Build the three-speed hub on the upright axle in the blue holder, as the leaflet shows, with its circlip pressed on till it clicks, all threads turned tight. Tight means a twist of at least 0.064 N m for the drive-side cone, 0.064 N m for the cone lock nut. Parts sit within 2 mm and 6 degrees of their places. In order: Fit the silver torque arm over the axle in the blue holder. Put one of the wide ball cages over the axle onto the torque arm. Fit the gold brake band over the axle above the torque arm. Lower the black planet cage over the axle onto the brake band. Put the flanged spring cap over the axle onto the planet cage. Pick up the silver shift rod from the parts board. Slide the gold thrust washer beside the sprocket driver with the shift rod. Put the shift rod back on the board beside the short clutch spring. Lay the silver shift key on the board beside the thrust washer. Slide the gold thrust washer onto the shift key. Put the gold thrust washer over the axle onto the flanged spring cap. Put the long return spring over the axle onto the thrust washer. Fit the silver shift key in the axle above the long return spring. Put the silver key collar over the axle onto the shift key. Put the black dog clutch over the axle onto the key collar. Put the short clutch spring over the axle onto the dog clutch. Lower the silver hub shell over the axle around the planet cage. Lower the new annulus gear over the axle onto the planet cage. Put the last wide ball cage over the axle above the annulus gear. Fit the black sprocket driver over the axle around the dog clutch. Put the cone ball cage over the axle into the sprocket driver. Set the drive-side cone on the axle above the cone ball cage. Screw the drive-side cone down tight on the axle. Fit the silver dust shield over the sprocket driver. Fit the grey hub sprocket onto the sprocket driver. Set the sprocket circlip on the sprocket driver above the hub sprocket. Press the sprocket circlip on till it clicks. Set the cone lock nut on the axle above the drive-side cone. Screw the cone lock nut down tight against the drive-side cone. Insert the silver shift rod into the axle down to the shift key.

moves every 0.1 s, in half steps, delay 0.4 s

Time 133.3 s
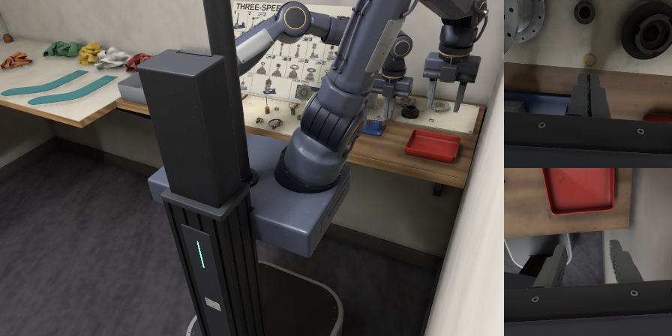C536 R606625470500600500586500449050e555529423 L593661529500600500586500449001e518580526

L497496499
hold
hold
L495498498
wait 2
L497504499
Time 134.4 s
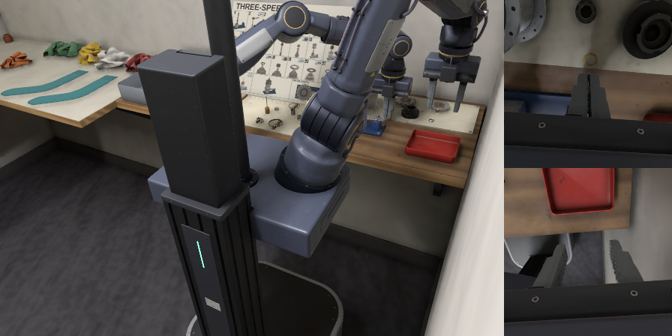C536 R606625470500600500586500449050e555529423 L593661529500600500586500449001e517580526

L497508499
hold
hold
L497498499501500497512
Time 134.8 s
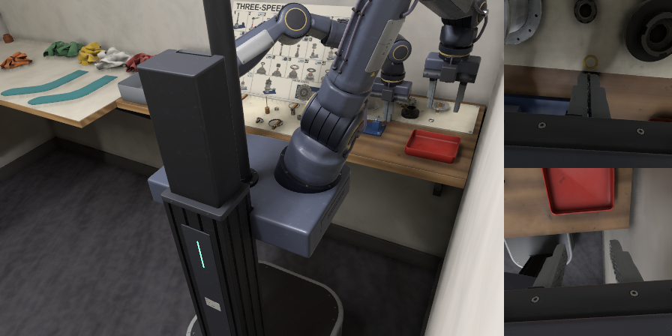C536 R606625470500600500586500449050e555529423 L592665528500600500586500449001e518581526

hold
L498498501500500500500
hold
hold
hold
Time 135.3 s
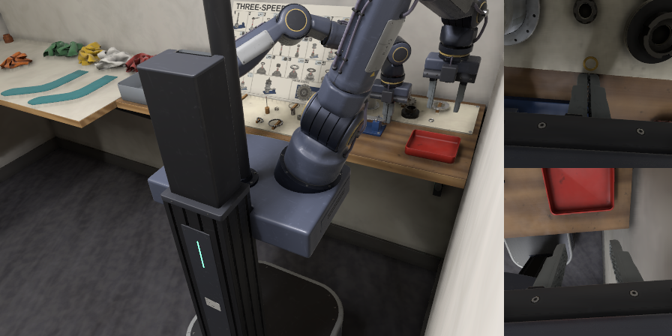C536 R606625470500600500586500449050e555529423 L592665528500600500586500449001e518581526

hold
L497488499
L496476500
L491458500
R496498500 L483444502500500500513
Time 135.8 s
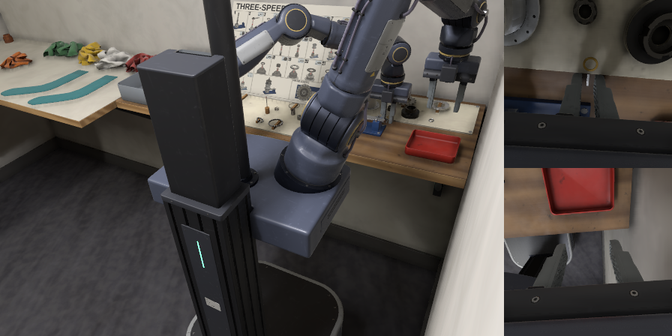C536 R606625470500600500586500449050e555529423 L593665529500600500586500449013e518581526

R495502507 L471430508500498500500
R494508519500500500460 L453426513500496500500
R494516537 L432428521500494500500
R491524554 L416436525500494500500
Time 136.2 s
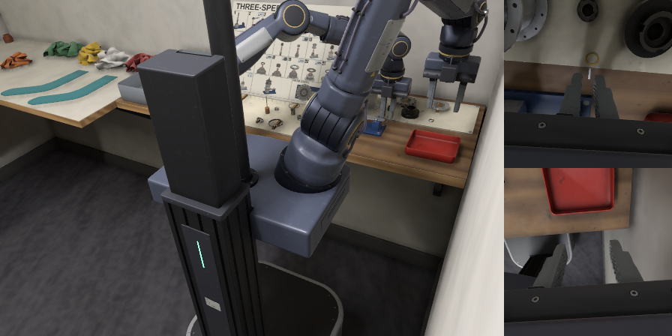C536 R606625470500600500586500449050e555529423 L592660529500600500586500449013e517579526

R491534574 L401442530500494500500
R487542590 L393448532500494500500e406430532
R486546597 L391460533498492501500
R486546601 L388470535498492501500
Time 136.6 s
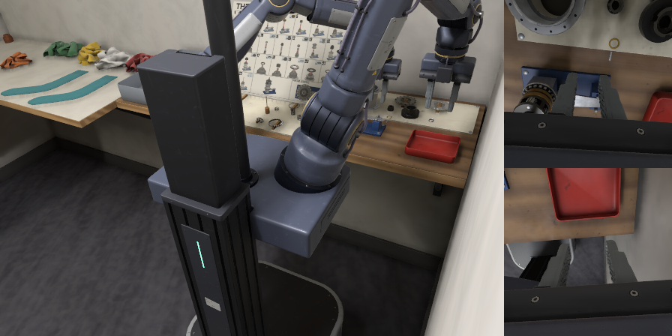C536 R605627475500600500586500449034e557529425 L581646532500600500587500452026e508565529

R486546601 L388480535500492500500
R486546599 L386488536501492502500
R486548601 L385494534499492503500
R487548603 L381498536499492503500
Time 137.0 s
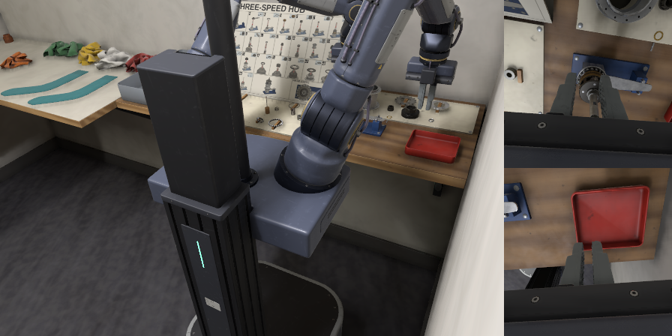C536 R603637496499600500586500449009e567532445 L558636539501600500590499456026e484548536

R487546598 L386500536500492500500
R487542594 L385500534500492500500
R488538582 L383498535500492500500
R492530564 L385498534501492502500
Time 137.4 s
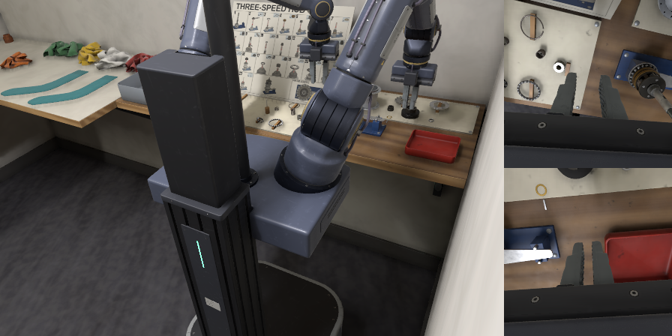C536 R601646514499600499586500449009e571536459 L538634546501600500592500461026e470541537

R495520543 L385498534499490503500
R496512527 L393500532498492501500
R497504513 L406500528500494500500
L424500523501494502500
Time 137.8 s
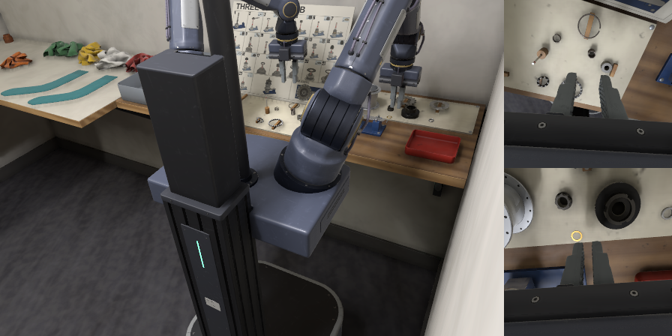C536 R599655532500600499586500449009e574545476 L514634553501600500594499466026e451535534

L447498516
L466498508
hold
hold
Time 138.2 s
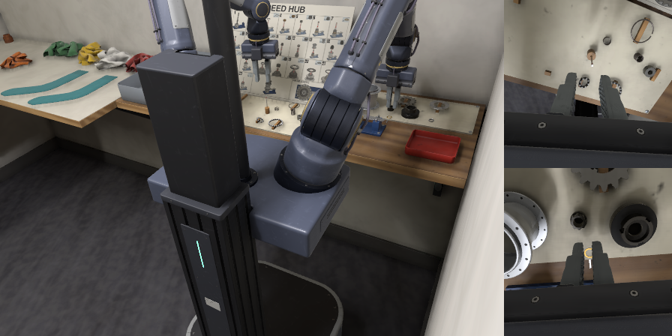C536 R598657538500600500586500449009e574549482 L494634559501600500596499471026e437533528

L499500498
hold
hold
hold
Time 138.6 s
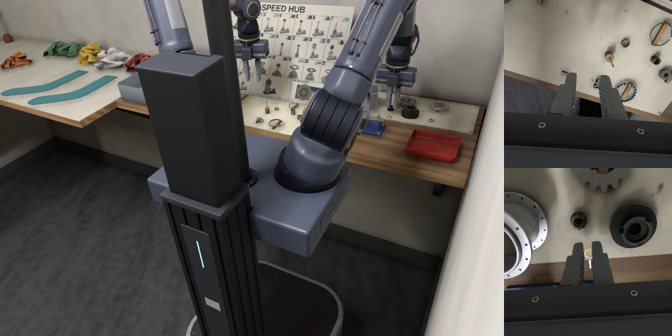C536 R598657538500600500586500449009e574549482 L488634561500600500596500472026e433532525

hold
R501500497 L501500497
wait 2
R499498498 L499498498
hold
R499502498
R499510498
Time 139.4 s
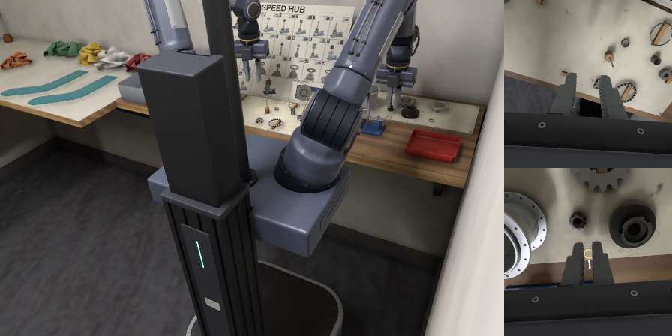C536 R599658537500600500586500449009e575549482 L488635561500600500596500472026e433532525

R499518498
R499526498
R499526498
R499522498
R499514498
R499508498
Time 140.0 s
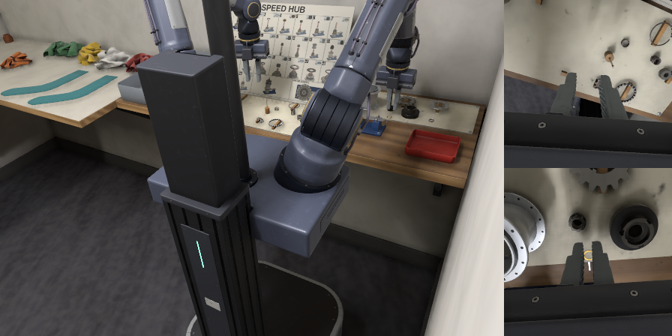C536 R599660538500600500586500449009e575550484 L488634561500600500596500472026e433532525

R499502498
hold
hold
R498502496
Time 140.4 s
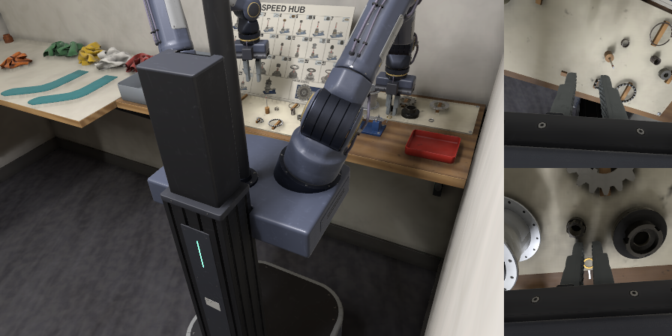C536 R599664537500600500586500449009e576552485 L488634561500600500596500472026e433532525

R495500496
R493500490
R491500487
R494500488
R495498491
hold
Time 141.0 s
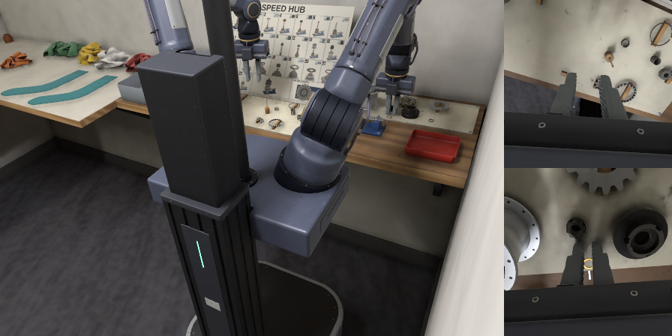C536 R598664537500600500586500449009e576552485 L488635561500600500596500472026e433532525

hold
hold
R498498496
R495500496
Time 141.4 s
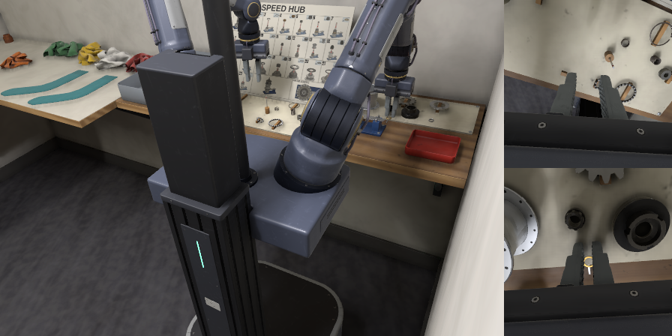C536 R597664535500600500586500449009e575551484 L488634561500600500596500472026e433532525

R495500494
R494498492
R495498491
R495500491
R496500493
R495500496
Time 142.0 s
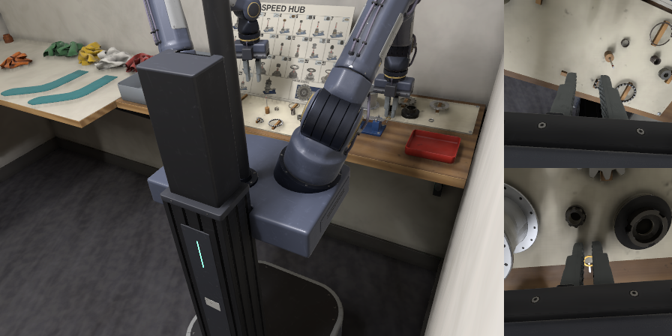C536 R597664535500600500586500449009e575550484 L488634561500600500596500472026e433532525

hold
hold
hold
R499498498
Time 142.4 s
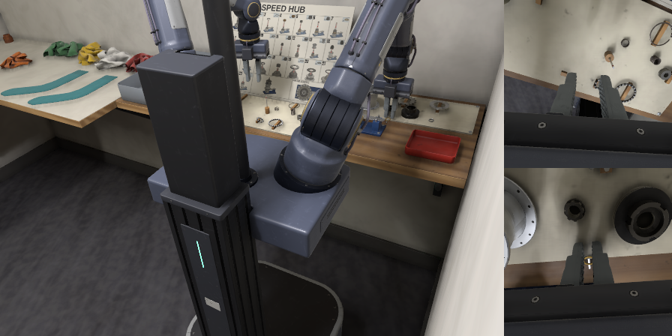C536 R596664533500600500586500449009e575549483 L488634561500600500596500472026e433532525

R502496499502500499515
R500492500
R498488496
R493490490
R491492482
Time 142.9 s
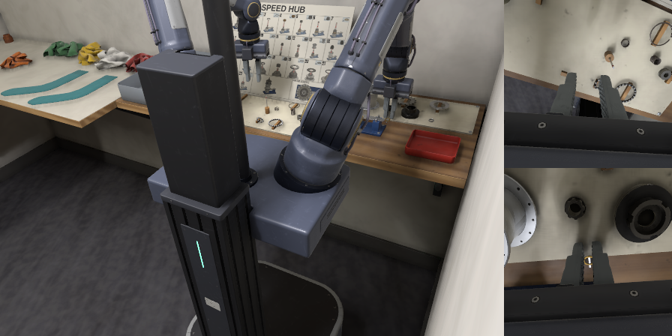C536 R595664533500600500586500449009e575549483 L488635561500600500596500472026e433532525

R486496478
R486498478
R488498481
R494498488
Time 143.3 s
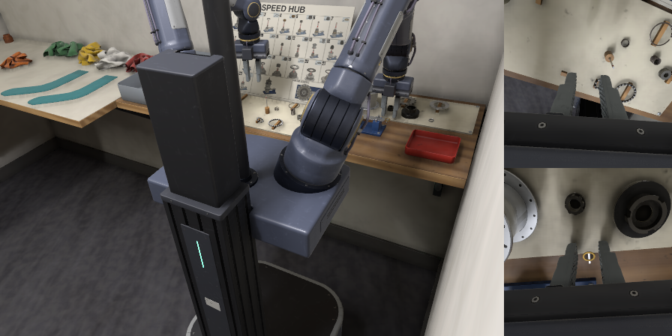C536 R595663532500600501586500449024e574548481 L488634561500600500596500472026e433532525

R497502495
R499504498
R499508498
R499510498
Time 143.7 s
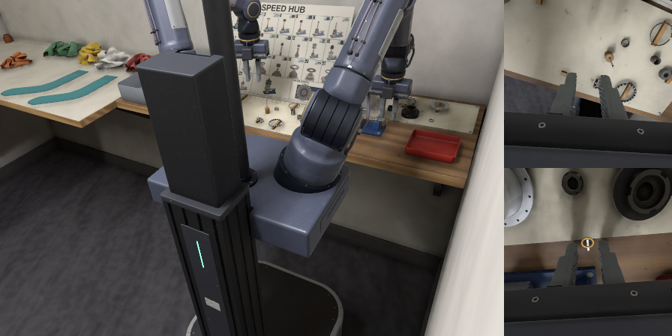C536 R593662528500600501586500449024e573546479 L488634561500600500596500472026e433532525

R499510498
R499506498
hold
hold
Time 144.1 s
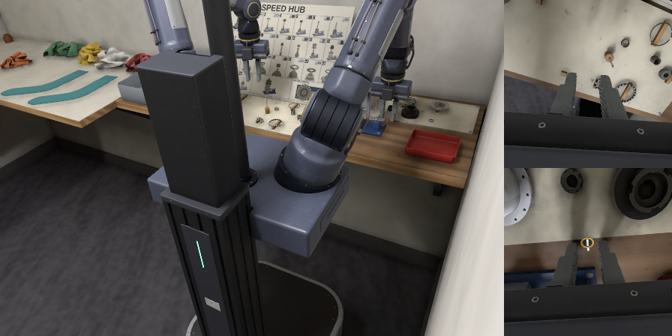C536 R593664528500600501586500449024e573546479 L488634561500600500596500472026e433532525

R499498498500500500488
hold
hold
hold
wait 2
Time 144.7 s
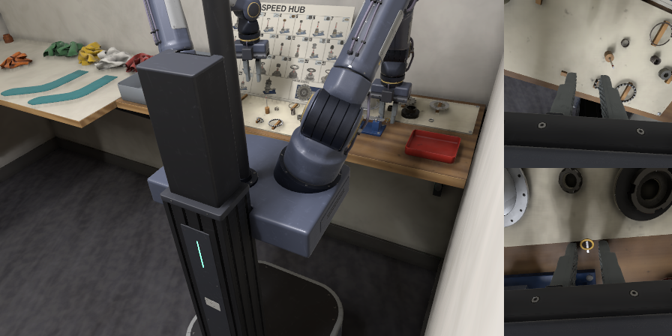C536 R593665528500600500586500449024e574547480 L488634561500600500596500472026e433532525

R499498498500500500496
R499492498
R497484499
R496468500
R490450498498500501500
R481428498496500502500
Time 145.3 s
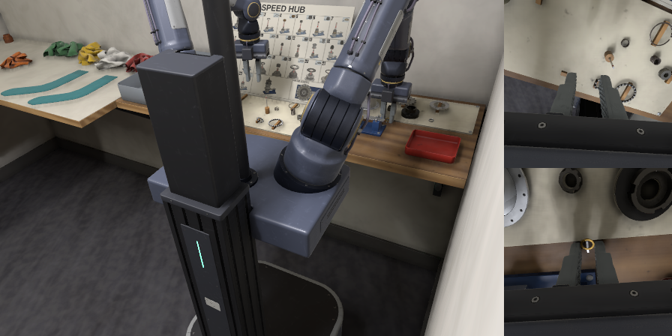C536 R592665528500600500586500449015e574547480 L488634561500600500596500472026e433532525

R472412498495500503500
R463398498493500504500
R456392498492500506500
R451394496490500507500
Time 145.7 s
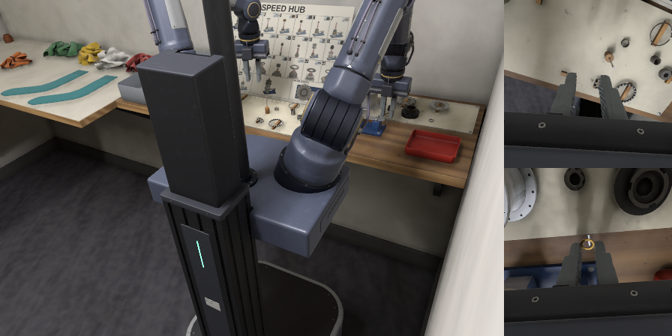C536 R592659528500600500586500449015e572544477 L488635561500600500596500472026e433532525

R445398497489500505500
R436414499488500506500
R430434500487500509500
R429454498487500509500
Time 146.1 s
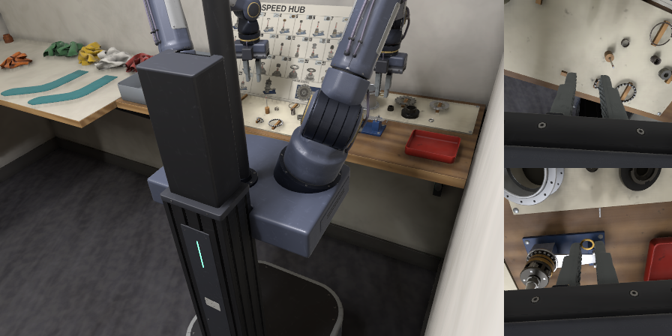C536 R585639528497600496586500449015e566537469 L488634561500600500596500472026e433532525

R437472496488500506500
R453486497491500505500
R468494498494500505500
R483498497
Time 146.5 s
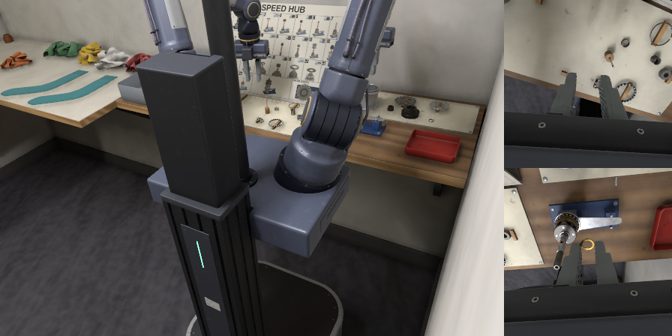C536 R573621528493599488586500449015e561533464 L488634561500600500596500472026e434532525

hold
hold
R499500498
hold
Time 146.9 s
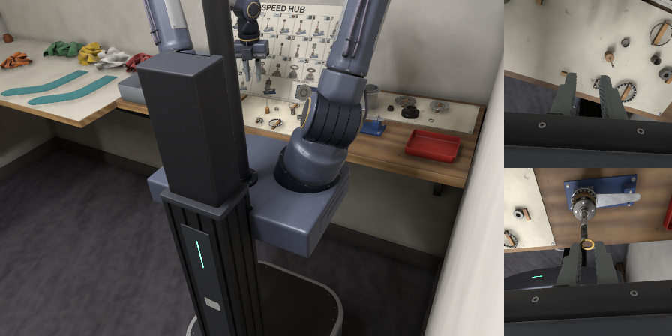C536 R562618528488597481586500449015e559533466 L488635561500600500596500472026e434532525

hold
R498504496
R497510495
R496518493
R495522491
R496528493
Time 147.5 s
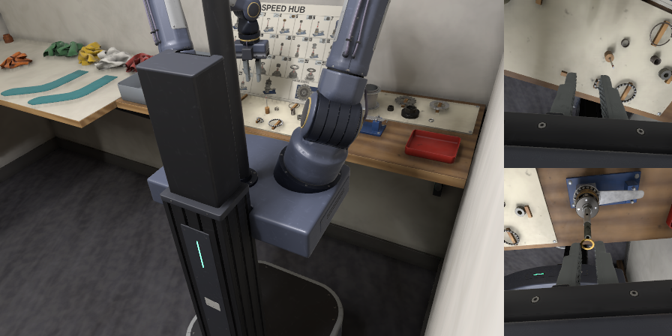C536 R562618528488597481586500449015e559533466 L488634561500600500596500472026e433532525

R497530495
R501534497
R501532497
R501528497
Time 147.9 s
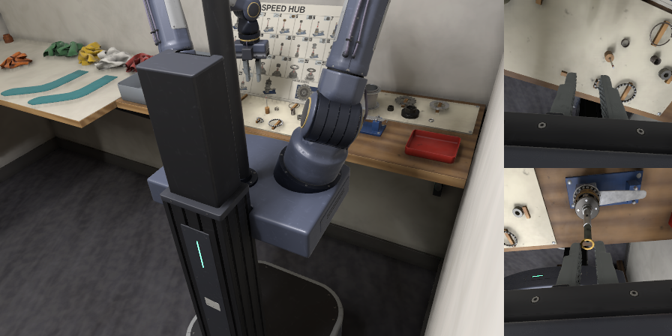C536 R561621527488597481586500449015e559533466 L488634561500600500596500472026e433532525

R499520498
R499512498
R499510498
R499512498
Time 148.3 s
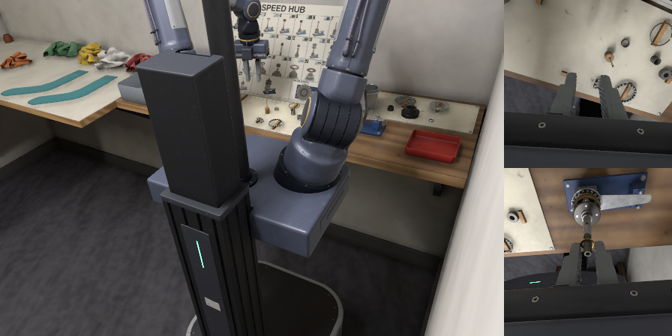C536 R561628526488597481586500449015e560534469 L488635561500600500596500472026e434532525

R499518498
R499526498
R499530498
R499530498
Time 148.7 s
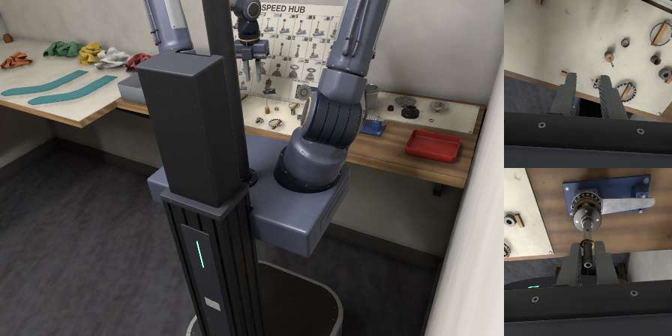C536 R561631526488597481586500449015e560535470 L488634561500600500596500472026e433532525

R499528498
R499520498
R499512498
hold
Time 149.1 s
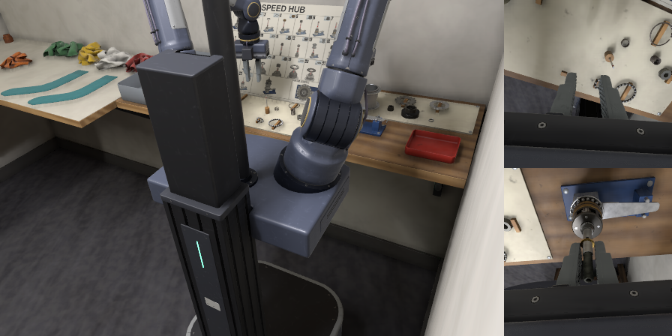C536 R561636526488597481586500449015e561536473 L488634561500600500596500472026e433532525

hold
hold
R499498498500500500510 L509504495
L521508492
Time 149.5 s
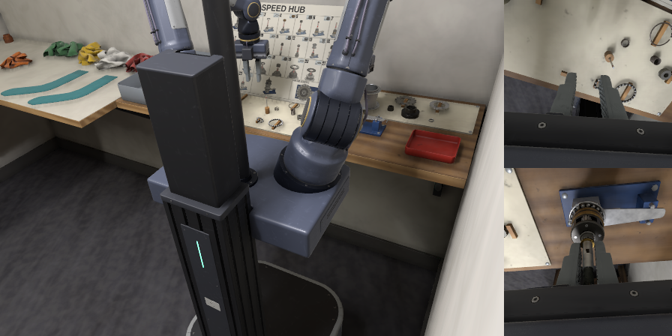C536 R561641526488597481586500449015e561537475 L488634561500600500596500472026e433532525

L538518487e522510529
L554524483
R502490499 L573536476
R502478499 L587542473
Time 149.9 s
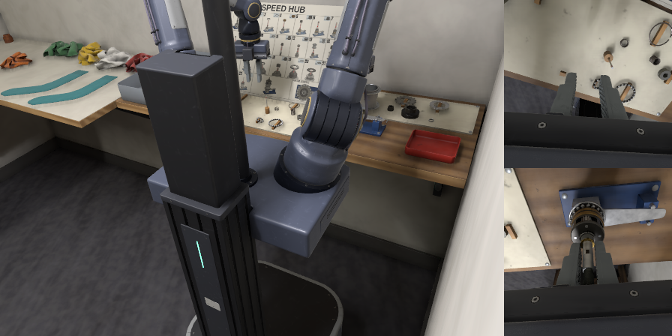C536 R561641526488597481586500449017e561537475 L489635561500600500596500473026e434532526

R501458497 L590552470
R498440496 L583554473
R498420496 L561550478
R499408498499502498490 L545544484501500497500
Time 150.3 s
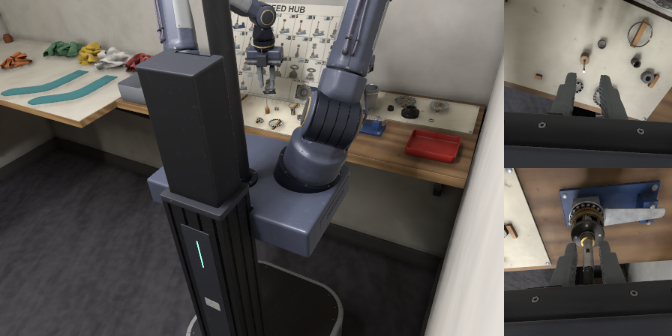C536 R561640527488597481586500449025e561537475 L501641557500600500596500472026e441535533

R506410495501504497500 L527534491
R516426492502508499500 L512522496
R532450488502516499500 L504512498
R544476484504522498500
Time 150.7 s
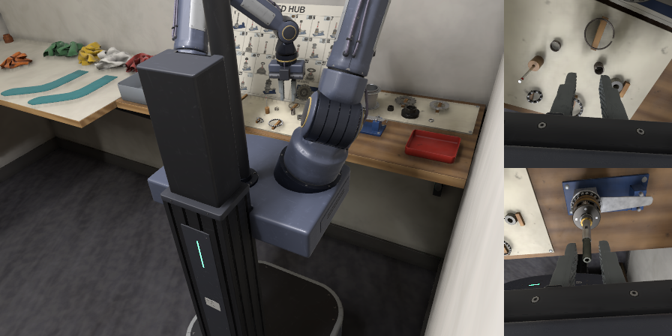C536 R561626526488598481586500449025e560534469 L517652553499600500596501472026e458540540

R557500480504528495500
R567518477506534495500
R574528474506536495500
R577532474505538493500
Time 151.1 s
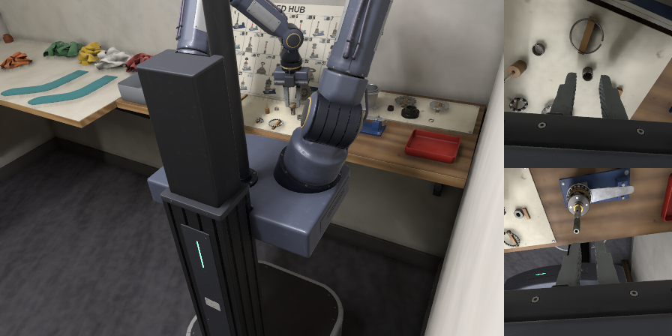C536 R566613525488598483581500442015e559532462 L519657552500600500596500473026e464543542

R577530474505536493500
R577530474505536493500
R574530474505536493500
R575530475504538491500
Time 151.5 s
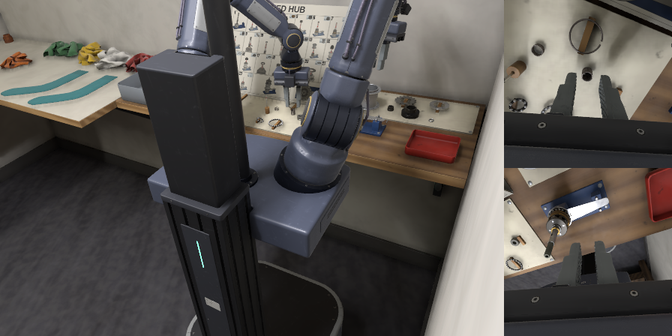C536 R580617520488599490566500425015e562531457 L520656552500600500596500473026e464543542

R575530475503538492500
R577530474503536492500
R574530474503534492500
R570528474502534490500
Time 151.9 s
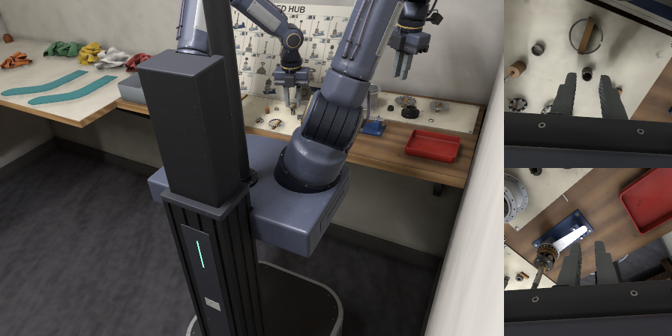C536 R595624515491600496544500410015e565532456 L520656552500600500596500473026e464543542

R559522479501530493500
R549518482501524493500
R534512487502516495500
R521508492501510497500
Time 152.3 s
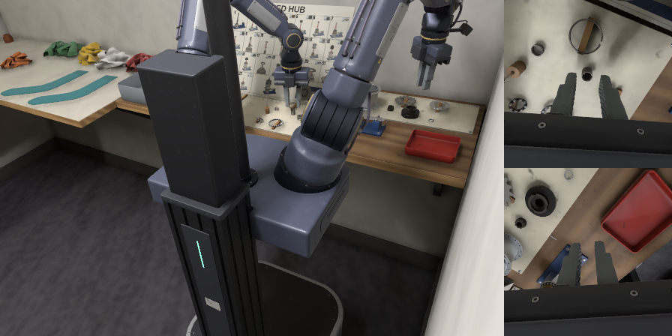C536 R613631510496600499517500401015e569535458 L520656552500600500596500473026e464543542

hold
R501500497499502498500
L497498499
hold
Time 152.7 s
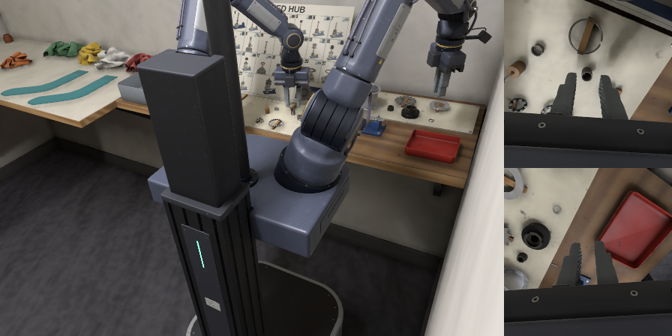C536 R620634507500600500504500400015e571536460 L520656552500600500596500473026e464543542

hold
hold
R498498501
hold
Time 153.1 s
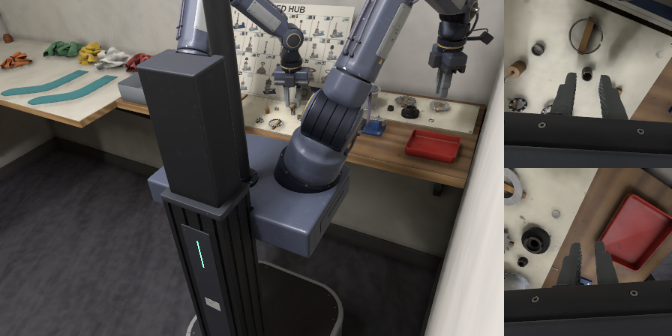C536 R621634507500600500503500400015e571536460 L520656552500600500596500472026e464543542

hold
R497498499
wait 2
L499506498
L497512499
L496522497
L496528497500498500500
L496526497
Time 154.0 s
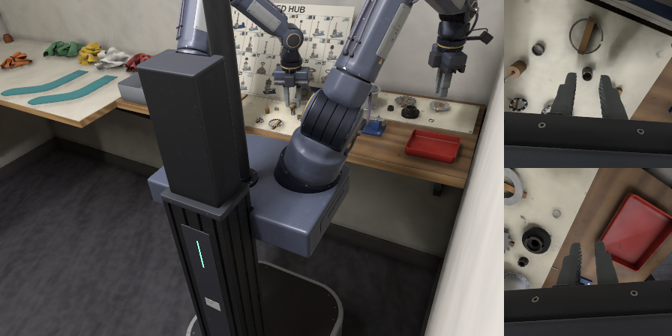C536 R621634507500600500503500400015e571537461 L519656552500600500596500473026e464543542

L497520499
L499512498
L499506498
L497502499
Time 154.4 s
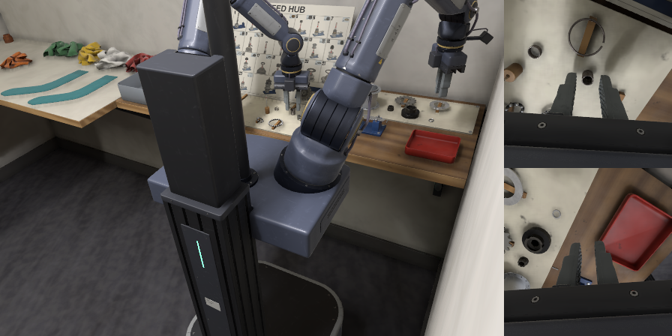C536 R621634507500600500503500400015e571536461 L519660552500600500596500473026e466545543

L497500499
L497500499500500500483
hold
hold
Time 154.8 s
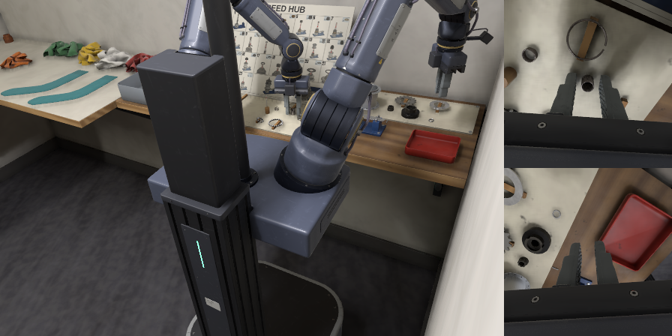C536 R621634507500600500503500400015e571536461 L519664552500600500596500473026e468546544

hold
hold
hold
L499494498500500500496
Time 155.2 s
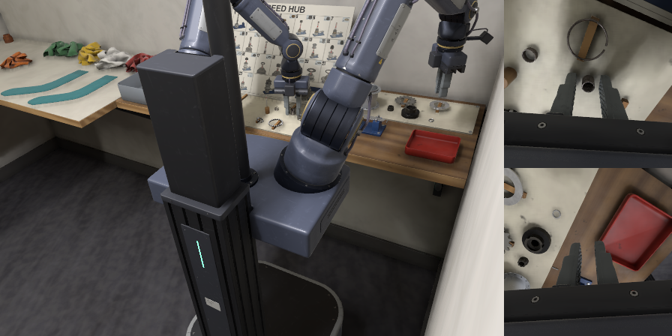C536 R621634507500600500503500400015e571536461 L519664552500600500596500473021e468546544

L499490498500500500504
L501478497
L506464495
L519448488
L529434483
